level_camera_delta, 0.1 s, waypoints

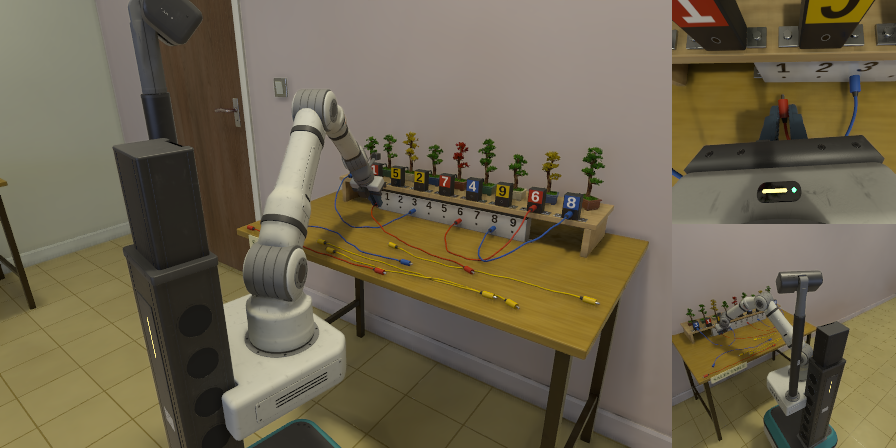R 123 516 1532, 35 82 45, 80 -1 -60, 13. Base. Camera 568, -1 36 93, 100 4 0

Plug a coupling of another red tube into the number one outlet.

R506520508500508500487 B501500500
